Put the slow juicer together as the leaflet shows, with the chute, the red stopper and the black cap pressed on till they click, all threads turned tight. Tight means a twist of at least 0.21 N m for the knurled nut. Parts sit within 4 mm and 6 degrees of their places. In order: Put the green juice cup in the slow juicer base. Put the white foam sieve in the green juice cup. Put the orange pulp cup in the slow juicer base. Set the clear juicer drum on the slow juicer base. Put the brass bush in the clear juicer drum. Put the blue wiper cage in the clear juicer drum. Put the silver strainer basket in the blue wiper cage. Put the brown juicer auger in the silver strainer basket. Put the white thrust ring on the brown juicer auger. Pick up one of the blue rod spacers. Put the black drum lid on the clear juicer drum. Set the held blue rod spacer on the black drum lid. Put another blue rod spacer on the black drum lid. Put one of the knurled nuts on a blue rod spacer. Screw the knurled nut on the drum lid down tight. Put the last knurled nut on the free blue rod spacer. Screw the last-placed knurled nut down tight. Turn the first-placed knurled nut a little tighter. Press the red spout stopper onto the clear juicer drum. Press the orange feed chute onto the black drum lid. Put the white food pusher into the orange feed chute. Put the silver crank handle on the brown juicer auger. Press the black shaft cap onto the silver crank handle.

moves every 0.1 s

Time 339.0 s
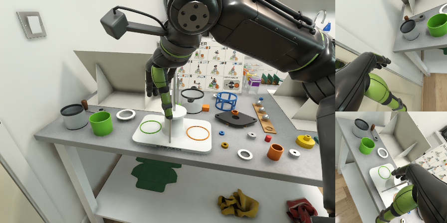C530 R496545338501600500461501592096t515488623i521606624m504606625r487607622l472604602e577524320 L399558320500600499539499408096t515512623i521394624m504394625r487393622l472396602e376547240 E477531

R501499499 L501499499
R501497499 L501497499
R501491499e500493500 L501491499e500492500
R500484499e500484500 L500483499e500484500
R500478499e500479500 L500477499e500479500
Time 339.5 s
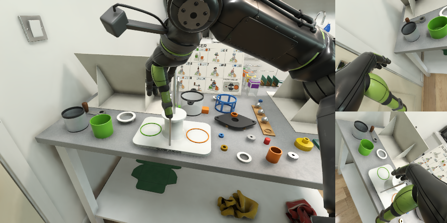C530 R496545338501600500461501592096t515488623i521606624m504606625r487607622l472604602e577525320 L399557320500600499539499408096t515512623i521394624m504394625r487393622l472396602e376548240 E477531

R501474499e499478500 L500474499e501478502
R501474499e499478500 L501474499e501478502
R501477499e499479500 L501477499e500478501
R501479499e500480500 L501480499e500480500
R500480499e500480500 L500480499e500481500
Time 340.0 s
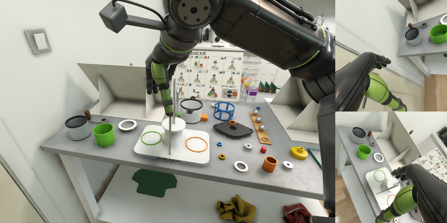C530 R496543338501600500461501592096t515488623i521606624m504606625r487607622l472604602e577524320 L400556320500600499539499408096t515512623i521394624m504394625r487393622l472396602e377547240 E477531

R500479499e500480500 L500479499e500480500
R501479499e500480500 L500479499e500480500
R501479499e500480500 L501479499e500480500
R501480499e500481500 L501479499e500480500
R501483499e500483501 L501482499e500482500
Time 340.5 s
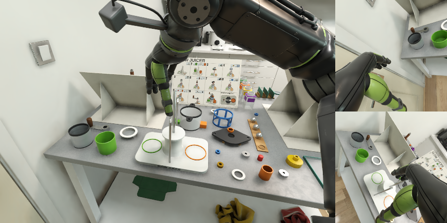C530 R496543338501600500461501592096t515488623i521606624m504606625r487607622l472604602e577524320 L400556320500600499539499408096t515512623i521394624m504394625r487393622l472396602e377547240 E477531

R501489499e502486501 L501489499e499487499
hold
hold
hold
hold
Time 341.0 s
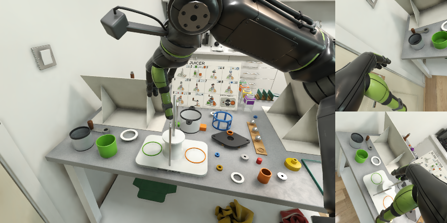C531 R496545338501600500461501592096t515488623i521606624m504606625r487607622l472604602e577524320 L400558320500600499539499408096t515512623i521394624m504394625r487393622l472396602e376547239 E477531

hold
B501500497
B504500489
B508500476
B513500462
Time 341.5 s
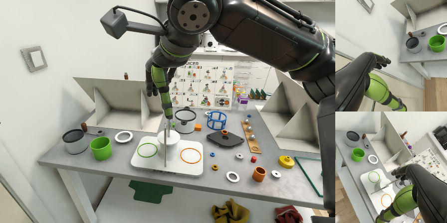C530 R496545338501600500461500592096t515488623i521606624m504606625r487607622l472604602e576524321 L400557320500600499539499408096t515512623i521394624m504394625r487393622l472396602e376547238 E477531

B517500450
B520500441
B522499434
B524499428
B525499425
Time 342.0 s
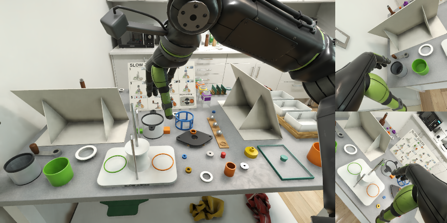C530 R496545338501600500461501592096t515488623i521606624m504606625r487607622l472604602e575524321 L400558320500600499539499408096t515512623i521394624m504394625r487393622l472396602e377547235 E477531

B525499425
L501498499 B524499429
B522500434
B519500441
B516500451
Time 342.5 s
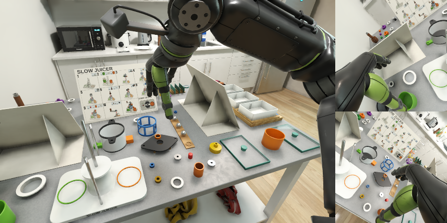C531 R496545337501600499461501592096t515488623i521606624m504606625r487607622l472604602e576523320 L400558319500600499539499408096t515512623i521394624m504394625r487393622l472396602e377547236 E477531

B512500463
B508500476
hold
hold
hold
